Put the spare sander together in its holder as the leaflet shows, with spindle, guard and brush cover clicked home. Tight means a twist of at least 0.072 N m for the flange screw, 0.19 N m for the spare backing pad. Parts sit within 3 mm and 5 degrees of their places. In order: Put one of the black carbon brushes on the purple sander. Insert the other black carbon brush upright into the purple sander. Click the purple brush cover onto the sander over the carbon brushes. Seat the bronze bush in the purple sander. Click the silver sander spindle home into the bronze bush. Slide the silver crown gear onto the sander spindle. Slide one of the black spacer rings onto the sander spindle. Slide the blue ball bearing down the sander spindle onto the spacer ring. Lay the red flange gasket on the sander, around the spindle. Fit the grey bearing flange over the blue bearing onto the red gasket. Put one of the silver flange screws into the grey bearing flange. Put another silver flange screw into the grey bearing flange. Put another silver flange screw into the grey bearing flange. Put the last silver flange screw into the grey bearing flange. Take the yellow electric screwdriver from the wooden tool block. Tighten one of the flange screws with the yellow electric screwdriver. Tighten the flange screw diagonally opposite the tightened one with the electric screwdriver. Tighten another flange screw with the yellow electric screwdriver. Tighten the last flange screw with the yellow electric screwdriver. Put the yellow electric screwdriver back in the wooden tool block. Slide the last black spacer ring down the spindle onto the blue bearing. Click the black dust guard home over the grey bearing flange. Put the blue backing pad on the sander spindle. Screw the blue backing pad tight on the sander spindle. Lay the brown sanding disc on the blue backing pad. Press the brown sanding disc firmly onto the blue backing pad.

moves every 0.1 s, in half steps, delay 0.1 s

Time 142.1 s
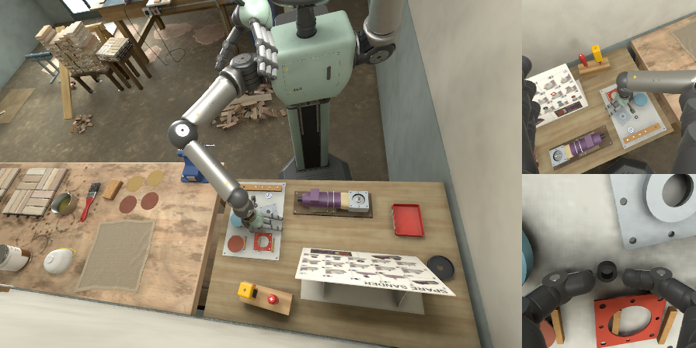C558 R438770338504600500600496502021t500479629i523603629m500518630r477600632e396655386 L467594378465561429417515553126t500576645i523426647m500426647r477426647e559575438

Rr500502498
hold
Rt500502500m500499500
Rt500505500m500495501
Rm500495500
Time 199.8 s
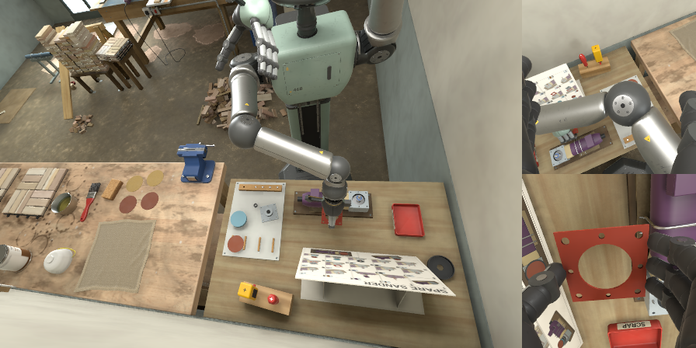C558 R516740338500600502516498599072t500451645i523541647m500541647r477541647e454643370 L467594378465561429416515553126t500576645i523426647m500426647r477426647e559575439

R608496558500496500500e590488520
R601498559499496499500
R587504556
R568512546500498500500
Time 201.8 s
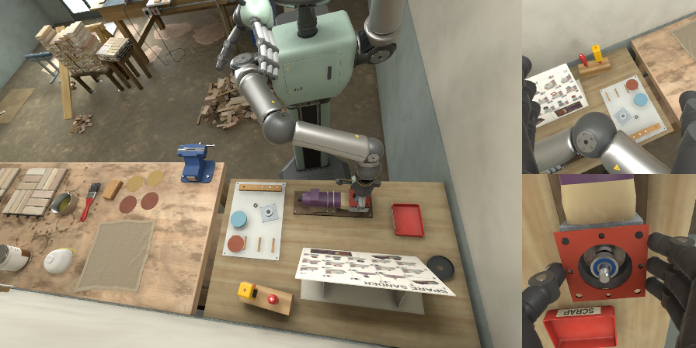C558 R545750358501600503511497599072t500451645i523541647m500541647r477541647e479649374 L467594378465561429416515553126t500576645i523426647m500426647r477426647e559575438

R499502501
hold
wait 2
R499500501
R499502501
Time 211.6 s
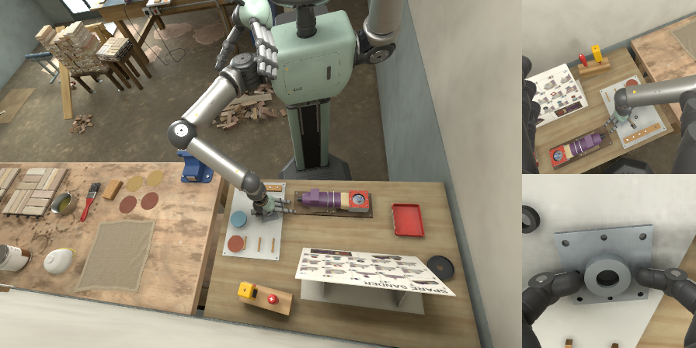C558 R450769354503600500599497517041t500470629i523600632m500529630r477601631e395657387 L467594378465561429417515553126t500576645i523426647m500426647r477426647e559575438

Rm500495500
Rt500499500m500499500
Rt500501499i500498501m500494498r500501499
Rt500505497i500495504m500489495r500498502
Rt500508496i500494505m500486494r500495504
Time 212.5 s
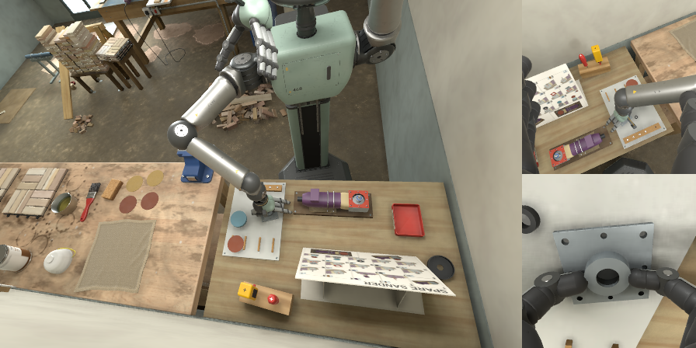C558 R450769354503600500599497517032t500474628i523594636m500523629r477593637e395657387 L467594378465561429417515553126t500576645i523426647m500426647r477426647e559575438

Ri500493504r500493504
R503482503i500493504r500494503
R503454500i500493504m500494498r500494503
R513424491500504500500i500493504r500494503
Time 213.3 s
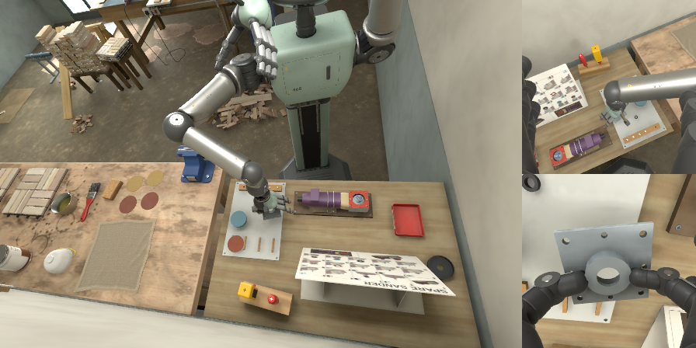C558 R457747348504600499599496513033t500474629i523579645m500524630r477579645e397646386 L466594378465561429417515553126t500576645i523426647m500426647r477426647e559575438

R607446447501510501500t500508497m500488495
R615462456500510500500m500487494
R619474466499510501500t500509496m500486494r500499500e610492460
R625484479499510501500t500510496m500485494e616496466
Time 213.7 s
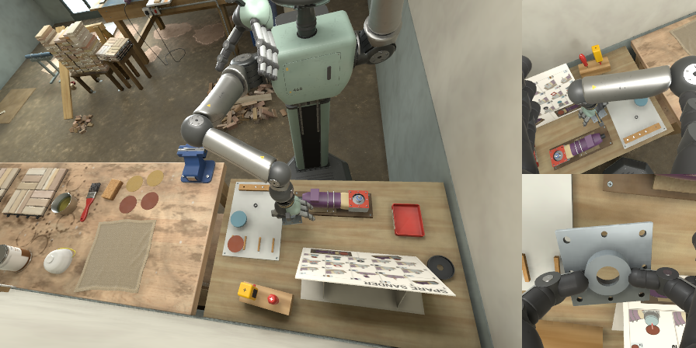C558 R481737337504600500600496505032t500474629i523578645m500523630r477578645e417641376 L467594377465561429416515553126t500576645i523426647m500426647r477426647e559575438

R629490492499510499500e621492475
R627496505499510499500e615490486
R627500516497510500500e613500493
R625504529499510499500e609514497
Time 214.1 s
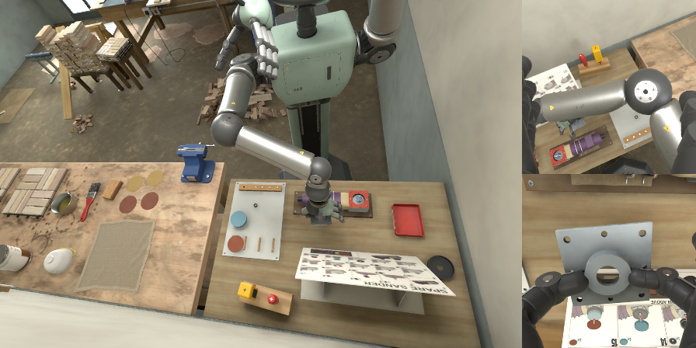C558 R505736335503600500600497498031t500474629i523578645m500523630r477577645e442639371 L467594378465561429416515553126t500576645i523426647m500426647r477426647e559575439

R623508541500510500500e602518504
R614510550500508500500
R601510556499506499500
R579510552499504499500
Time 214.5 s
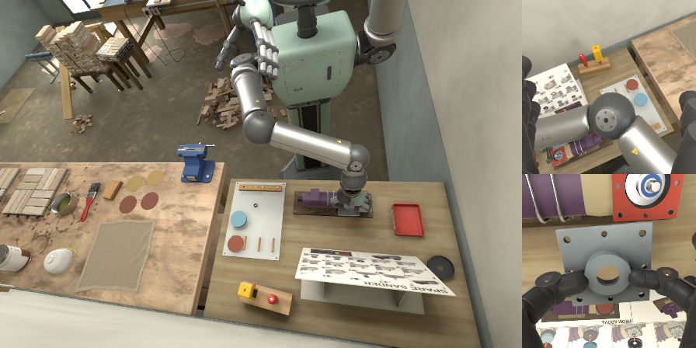C558 R532738343503600500600497491031t500474629i523578645m500523630r477577645e465642372 L467594378465561429416515553126t500576645i523426647m500426647r477426647e559575439

R556510543
R532506528499502499500
R511502515
hold
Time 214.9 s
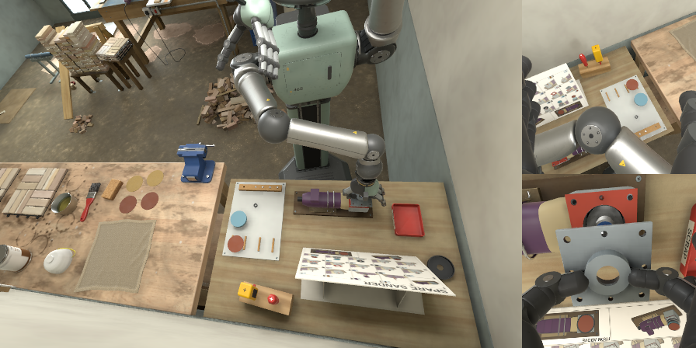C558 R545740352503600499599497489031t500474629i523578645m500523630r477577645e475645374 L467594378465561429416515553126t500576645i523426647m500426647r477426647e559575439

hold
hold
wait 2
R497498500
R496498501
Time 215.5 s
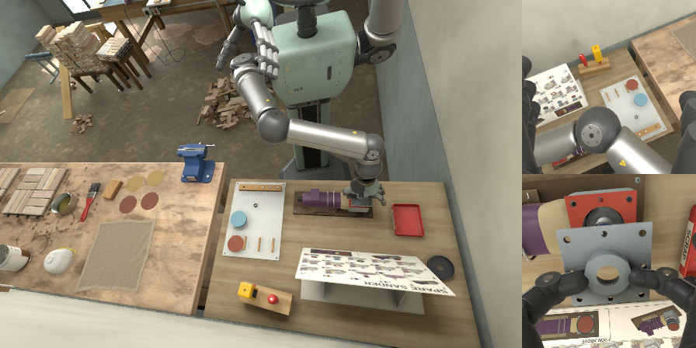C558 R545740352504600499599496488031t500474629i523578645m500523630r477577645e475646374 L467594378465561429416515553126t500576645i523426647m500426647r477426647e559575438

hold
hold
hold
R502508514508500500500
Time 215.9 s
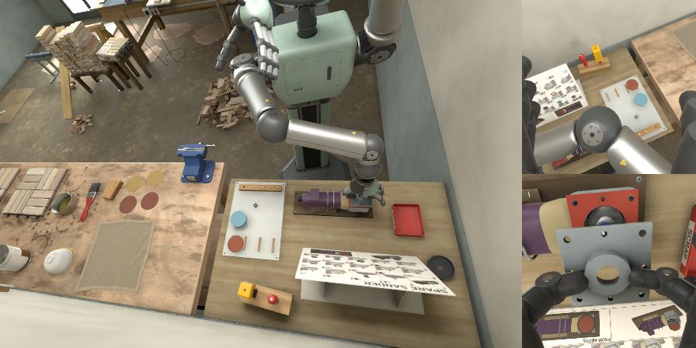C558 R545740352504600499599496488031t500474629i523578645m500523630r477577645e475646374 L467594378465561429416515553126t500576645i523426647m500426647r477426647e559575438

R505520526517500501500
R503524524515500502500
R501524513508500500500
R500522506
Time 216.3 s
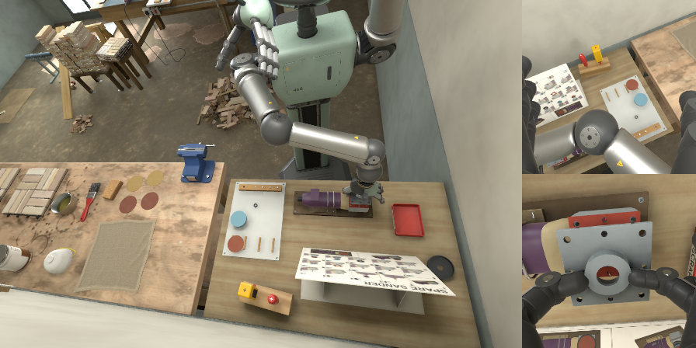C558 R545744356503600509599498488031t500474629i523578645m500523630r477577645e477649374 L467594378465561429416514553126t500576645i523426647m500426647r477426647e559575438

R498520504
R498516504
R500512503
R500506503
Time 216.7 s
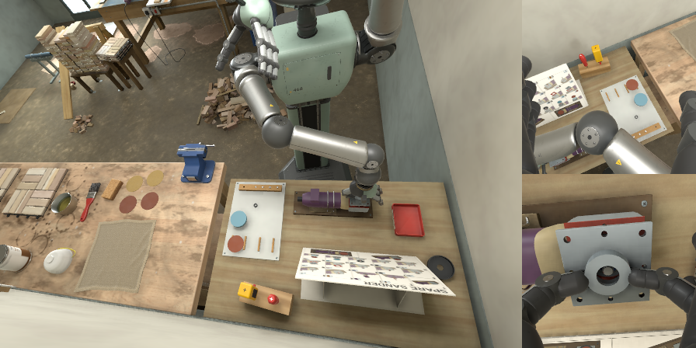C558 R545749357503600509599498488031t500474629i523578645m500523630r477577645e477652374 L467594378465561429416515553126t500576645i523426647m500426647r477426647e559575438

hold
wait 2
R499500501
R499502501503500500500
R500504503
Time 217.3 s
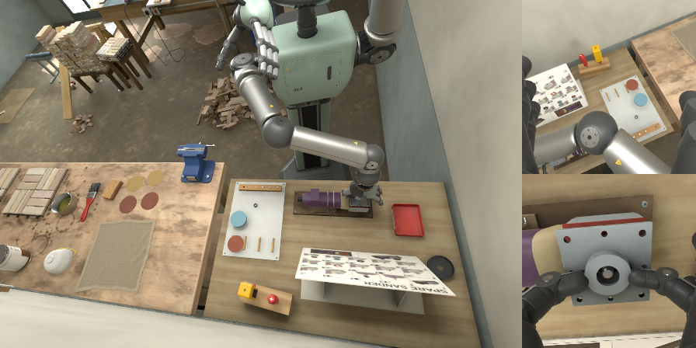C558 R545750357503600509599498488031t500474629i523578645m500523630r477577645e477653374 L467594378465561429416515553126t500576645i523426647m500426647r477426647e559575438

R500504503
R500504503
R499502501
R499504501
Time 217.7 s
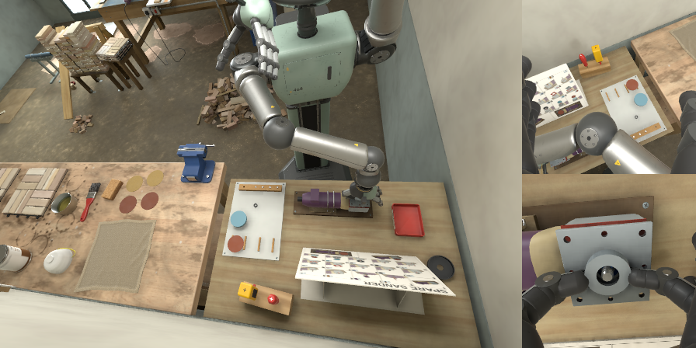C558 R545751357503599511599498488031t500474629i523578645m500523630r477577645e478654374 L467594378465561429416514553126t500576645i523426647m500426647r477426647e559575438

R499506501
R500508503
R500510503e503500497
R500508503
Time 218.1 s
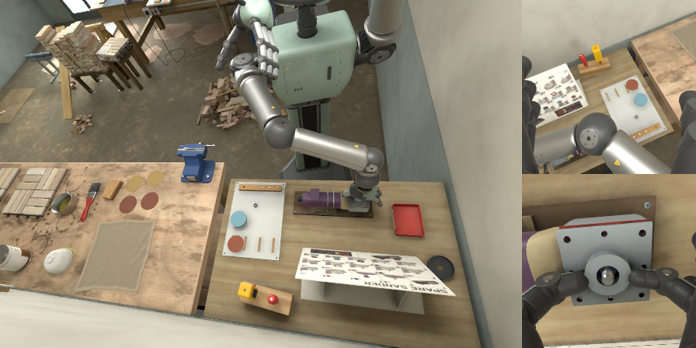C558 R545753357503599510599498488031t500474629i523578645m500523630r477577645e478655374 L467594378465561429416515553126t500576645i523426647m500426647r477426647e559575438

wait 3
Rt500506498m500491497
Rt500501500m500498500
Rt500499500m500501500
hold
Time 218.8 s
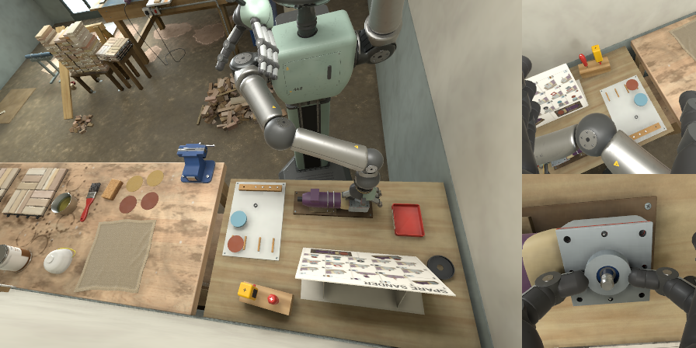C558 R545754357503599510599498488033t500473629i523578645m500524631r477577645e479655374 L467594378465561429416515553126t500576645i523426647m500426647r477426647e559575438

R499500501t500499500
Rt500499500m500501500
Rt500495500i500502499m500504500r500502499
Rt500494500i500512493m500506500r500512494
Ri500517490r500517491
Rt500498500i500518488m500503500
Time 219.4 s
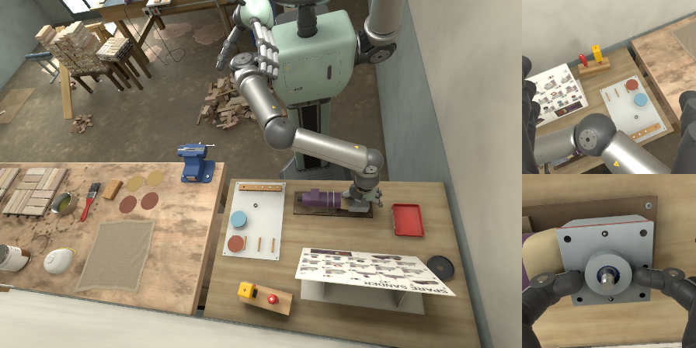C558 R545754357503599510599498488040t500470629i523581644m500528631r477580644e479655374 L467594378465561429416514553126t500576645i523426647m500426647r477426647e559575438

Ri500513491r500513491
Rt500501500i500509493r500510492
R500490503m500499500
R500472503i500503497r500505496
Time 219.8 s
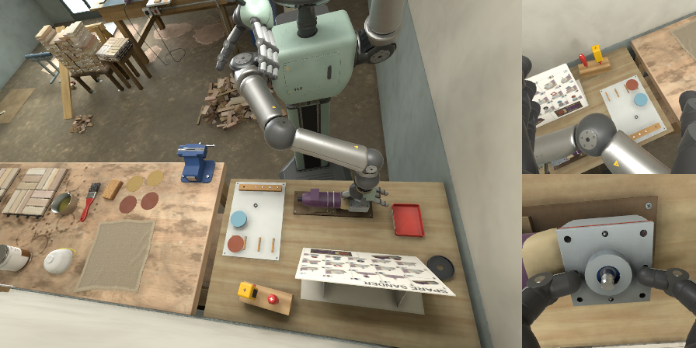C558 R545754357503599510599498488045t500468629i523600631m500531631r477599632e479655374 L467594378465561429416515553126t500576645i523426647m500426647r477426647e559575438

R495458507
R488460514
R471472527499496499500
R442484546497492500500
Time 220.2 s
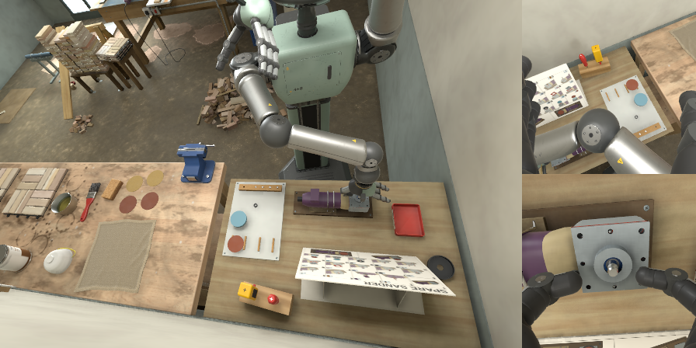C558 R544746359503599510599498489044t500468629i523602629m500530631r477603629e476651373 L467594378465561429417514553126t500576645i523426647m500426647r477426647e559575438

R419496559499488501500
R404502564497484500500e406490487
R394506563497480500500e403490492
R392508557497478500500e402494498
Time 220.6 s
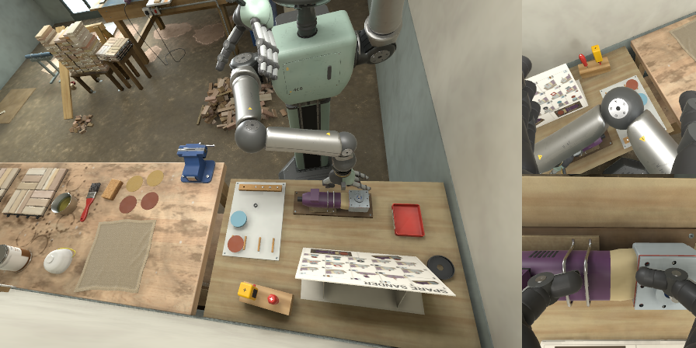C558 R525746371503600507600497499044t500468629i523602629m500530631r477603629e458648370 L467594378465561429417514553126t500576645i523426647m500426647r477426647e559575438

R391510550497476500500e399496503
R387512545497476500500e398498510
R383514538497476500500e397498519
R381514531497476500500
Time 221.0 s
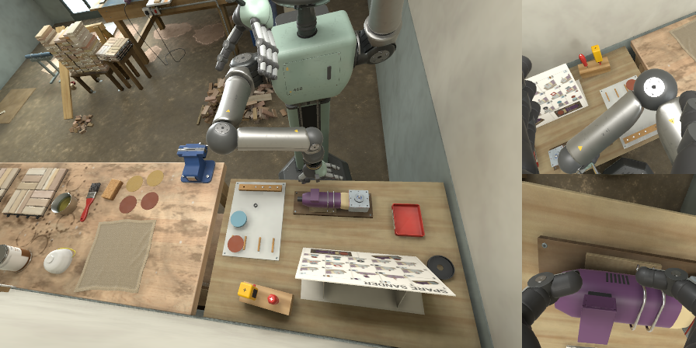C558 R501748380503600505599497517044t500468629i523602629m500530631r477603629e436647370 L467594378465561429417514553126t500576645i523426647m500426647r477426647e559575438

R385516523496478498500
R385518517496480498500
R388524511497482500500
R401526505499486501500e412512552
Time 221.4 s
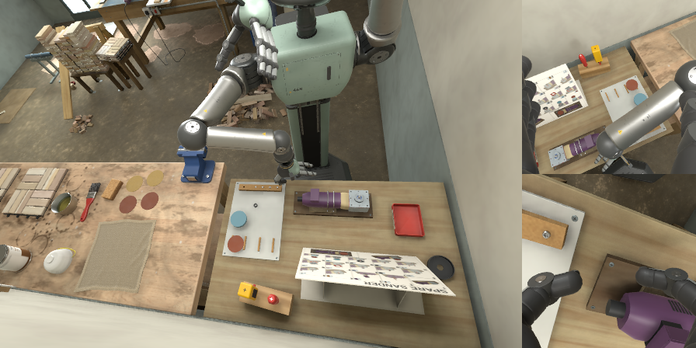C558 R475752384504600502594496533044t500468629i523602629m500530631r477603629e410648378 L467594378465561429417515553126t500576645i523426647m500426647r477426647e559576439

R426528500499490501500
R455526498499492501500
R477522499
R493510498
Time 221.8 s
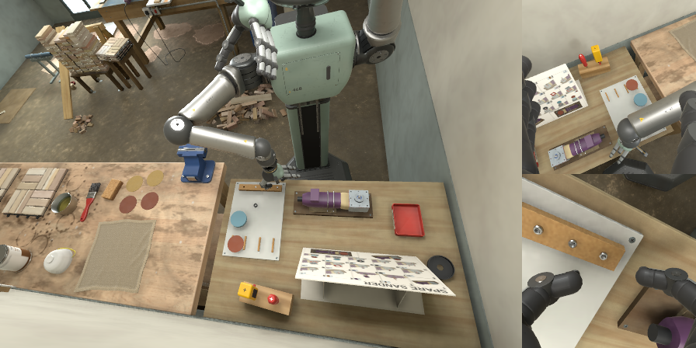C558 R461759384503600501592496540044t500468629i523602629m500530631r477603629e395652388 L466594378465561429417515553126t500576645i523426647m500426647r477426647e559575438

hold
hold
hold
hold
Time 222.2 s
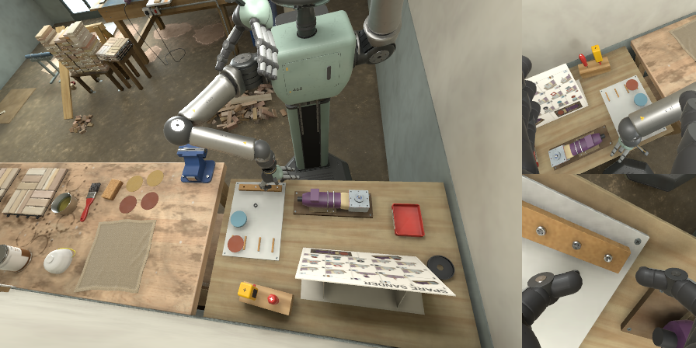C558 R460760384503600501592497539044t500468629i523602629m500530631r477603629e394652388 L467594378465561429417515553126t500576645i523426647m500426647r477426647e559575438

hold
R504498502
hold
hold
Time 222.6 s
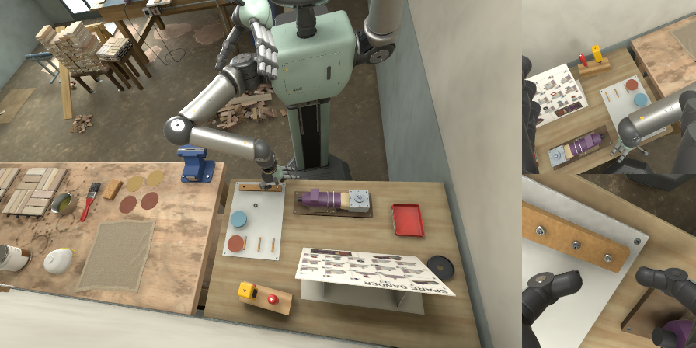C558 R460759384503600501592497539044t500468629i523602629m500530631r477603629e394652388 L467594378465561429417515553126t500576645i523426647m500426647r477426647e559575438

hold
R501504501t500503500m500499500
R501508501t500506500m500495500
R503512500t500509500m500492500
R503514500t500511500m500489500
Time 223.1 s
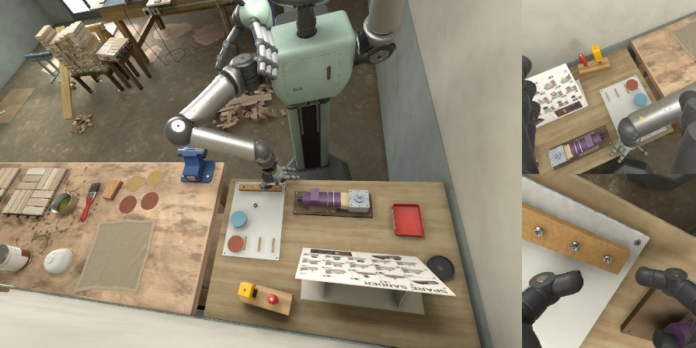C558 R460761384503600501592497539041t500470629i523602629m500529631r477603629e394653388 L467594378465561429417515553126t500576645i523426647m500426647r477426647e559575438

R503516500t500510500m500489500
R503516500499498499500t500508500m500495500
R503516500t500502500
R501512501t500497498i500499501m500496498r500499501
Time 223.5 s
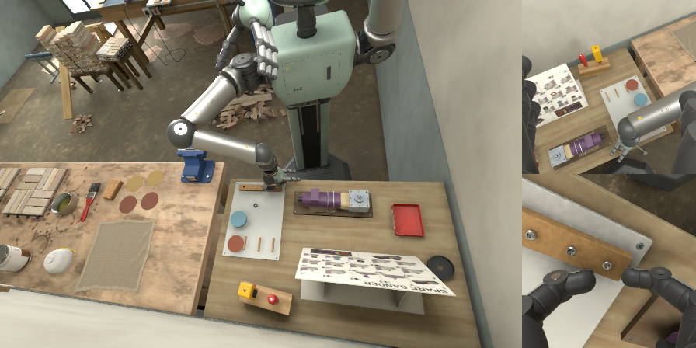C558 R461764383503600501592496540019t500481630i523602629m500517631r477603629e395656387 L467594378465561429417515553126t500576645i523426647m500426647r477426647e559575438

R501510501t500497499i500501500m500498500r500500499
R503508503t500501499m500498500
R503506503t500501500r500501499
R501504501t500504499i500498502m500496498r500501499
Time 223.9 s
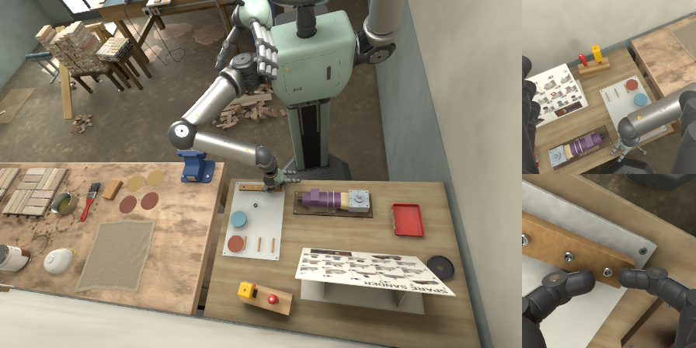C558 R461767383504600501591496540018t500479629i523603628m500515630r477600631e395657387 L467594378465561429417515553126t500576645i523426647m500426647r477426647e559575438

R501502501t500503500i500500499m500499500r500503497
Rt500501500i500501499m500498499
Rt500503499i500499501m500496498r500501499
Rt500501501i500504497m500501501r500504496
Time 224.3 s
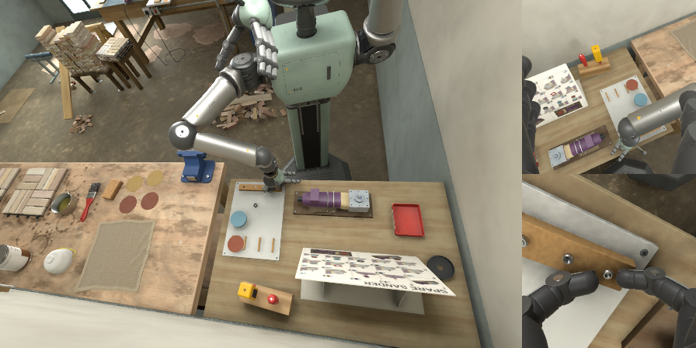C558 R461768383504600501592496540014t500482628i523601631m500514630r477599632e395658387 L467594378465561429417515553126t500576645i523426647m500426647r477426647e559575438

Ri500503497m500500501r500504496
Rt500503501m500498502r500504496
Rt500504501m500496501
Rt500504501i500502498m500495500
Rt500504501m500495500
Rt500504501m500495500
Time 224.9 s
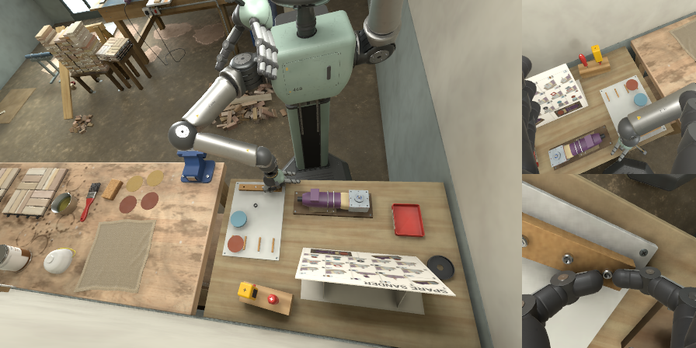C558 R461768383504600501591496540007t500486628i523600632m500510631r477598633e395658387 L467594378465561429417515553126t500576645i523426647m500426647r477426647e559575438

Rt500499500m500499499
Rt500501499i500501499m500496497r500503498
Rt500501498i500498501m500495496r500501500
Rt500503499i500497502r500499501
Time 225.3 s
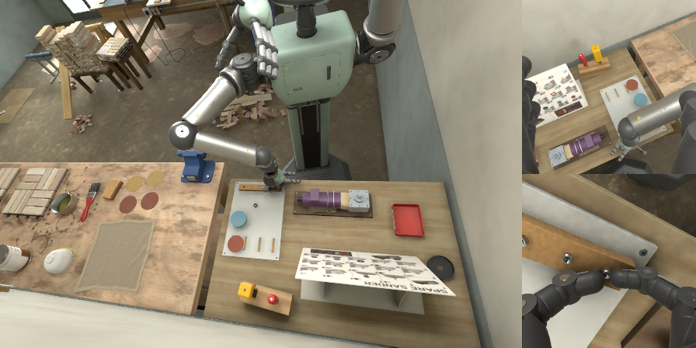C558 R461768383504600501591496540004t500487628i523600632m500509630r477598633e395658387 L467594378465561429417515553126t500576645i523426647m500426647r477426647e559575438

Ri500498502m500495498r500497503
Rr500497503
Ri500501499
R503496503r500498501
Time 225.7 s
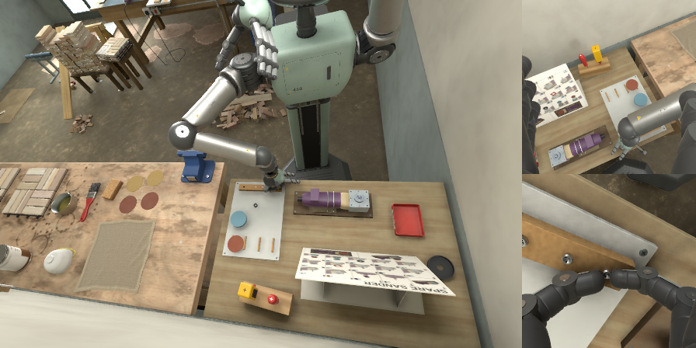C558 R461768383504600501591496540004t500487628i523594636m500508630r477597634e395658387 L467594378465561429417515553126t500576645i523426647m500426647r477426647e559575438

R503478503
R508458503e504472499
R532446508t500504498i500502498m500494497r500502499e522466485
R562442514i500501499m500493497r500502499e549466468
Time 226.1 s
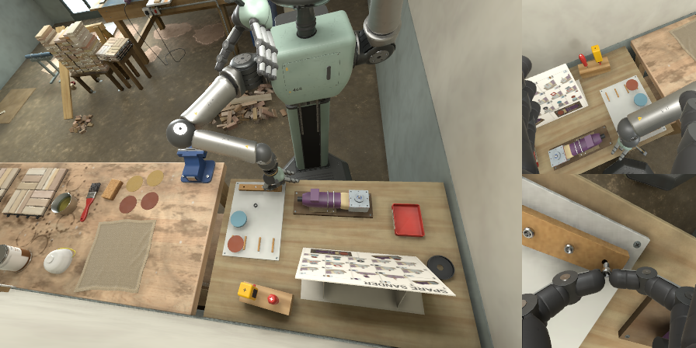C558 R462762383504600501592496540003t500487629i523591638m500508630r477591639e395655387 L466594378465561429417515553126t500576645i523426647m500426647r477426647e559575438

R590448512t500505497i500501500m500492496r500501499e580466451
R607456507t500506497i500501500r500498501
R615462500
R619468496i500499501
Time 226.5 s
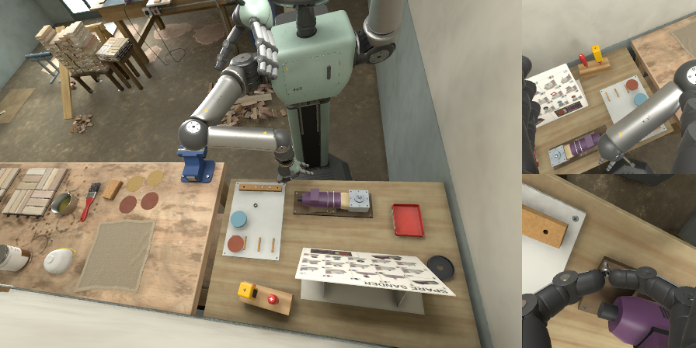C558 R482751385504600501591496540003t500487629i523591639m500508631r477588641e411648378 L467594378465561429416515553126t500576645i523426647m500426647r477426647e559575438

R617474487r500502499e610486469
R618476480500502500500e610486477
R616480472e604494485
R615484465e599498492
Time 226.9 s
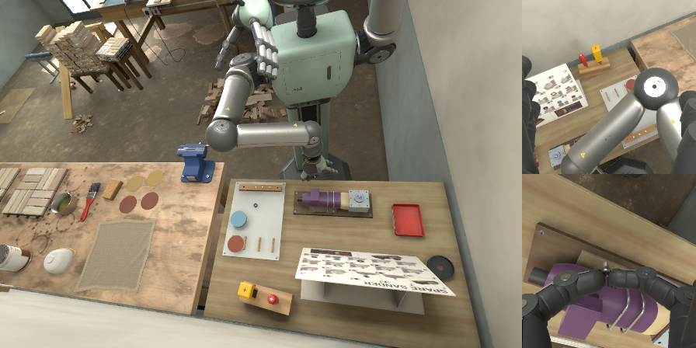C558 R507746382503600501592497540002t500488629i523589640m500508631r477588641e436645370 L467594378465561429417515553126t500576645i523426647m500426647r477426647e559575438

R611490455e598498499
R602496449e592502505
R587504449e578506507
R570512454
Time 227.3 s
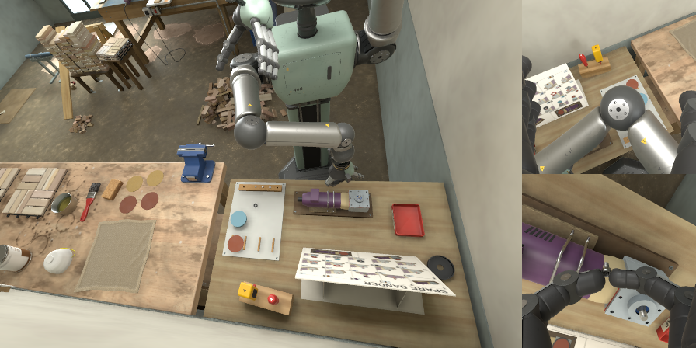C558 R528744373503600502592497539002t500488629i523589640m500508631r477589640e458644370 L467594378465561429416515553126t500576645i523426647m500426647r477426647e559575438

R541518470
R520520484
R506512495
R500504500
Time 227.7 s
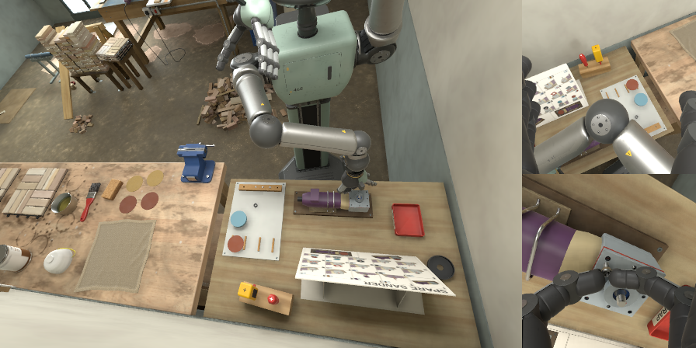C558 R539748365503600502592497539003t500488629i523589640m500508631r477589640e469647372 L467594378465561429416515553126t500576645i523426647m500426647r477426647e559575438

hold
hold
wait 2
R499500501
hold
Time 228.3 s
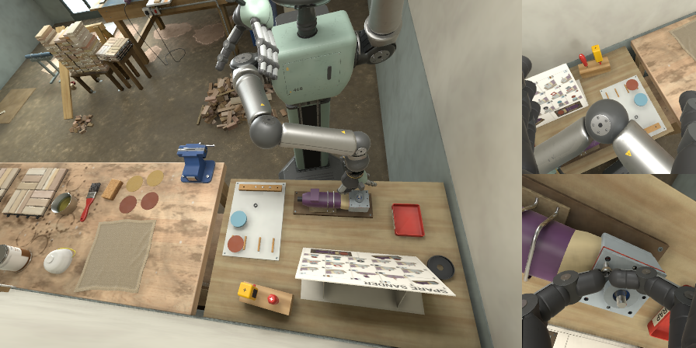C558 R539749365503600501592496539003t500488629i523589640m500508631r477589640e469648372 L467594378465561429416515553126t500576645i523426647m500426647r477426647e559575438

hold
R499498501
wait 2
R500500503497500500500
R501504504494500500500
R503508506493500498500
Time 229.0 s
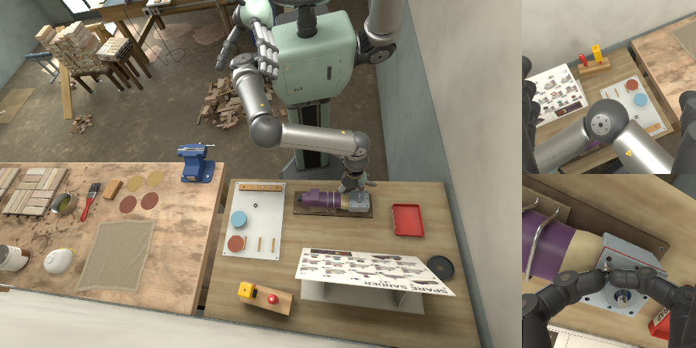C558 R539749365503600501592497539003t500488629i523589640m500508631r477589640e469648372 L467594378465561429416515553126t500576645i523426647m500426647r477426647e559575438

R503508506493500498500
R501506504
R501506501
R500504500
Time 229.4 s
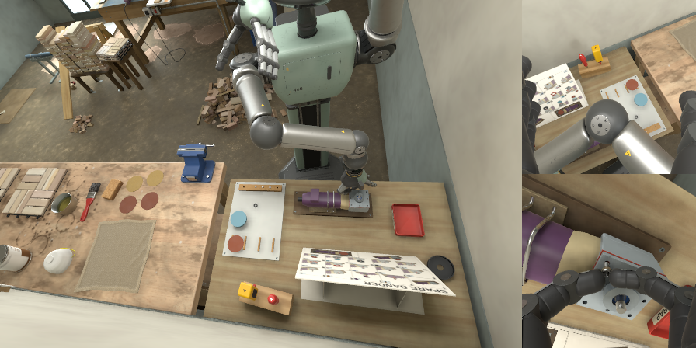C558 R539751366504600496592498540003t500488629i523589640m500508631r477589640e469649372 L467594378465561429416515553126t500576645i523426647m500426647r477426647e559575438

R500504503
R500504503
R500506503
R500504503
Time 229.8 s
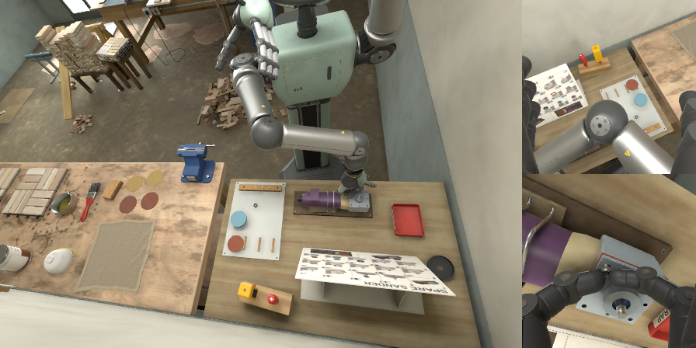C558 R539752366504600496592498540003t500488629i523589640m500508631r477589640e469650371 L467594378465561429416515553126t500576645i523426647m500426647r477426647e559575438

R500502503
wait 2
Rt500503498m500496498
Rt500500499m500499500
Rt500499500m500501500
hold
Rt500498500m500502500
Rt500498500m500502500
Rt500494500i500501499m500506500r500501499
Rt500496500i500507495m500506500r500507495
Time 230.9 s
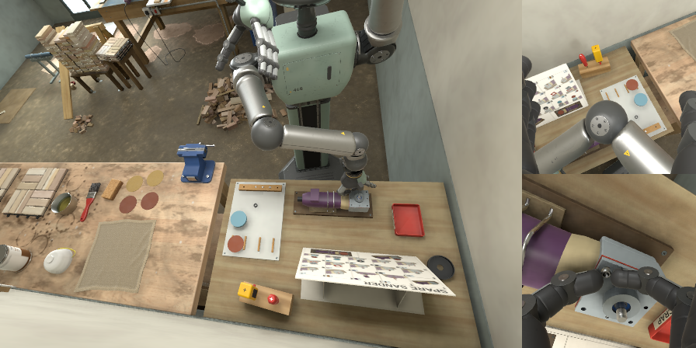C558 R539753366504600496592498540006t500486629i523589640m500509631r477589640e469650371 L467594378465561429416515553126t500576645i523426647m500426647r477426647e559575438

Rt500498500i500510492r500509493
Rr500508494
Rt500501500
Ri500504496r500504497
R497490503r500510492
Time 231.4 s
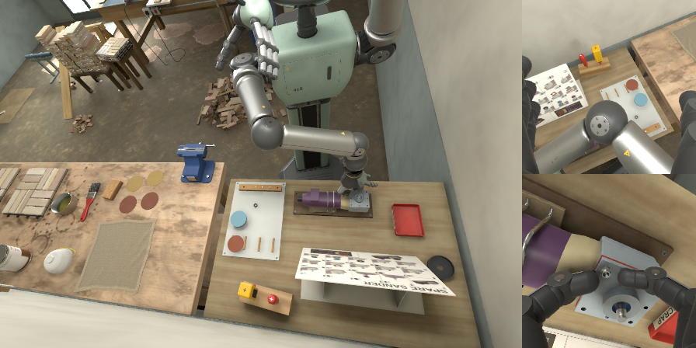C558 R539753366504600496592498540014t500483629i523595635m500515631r477593637e469650371 L467594378465561429416515553126t500576645i523426647m500426647r477426647e559575438

R491474503500502500500
R470466509500506500500
R437466515500514500500i500505496
R407472521501522501500
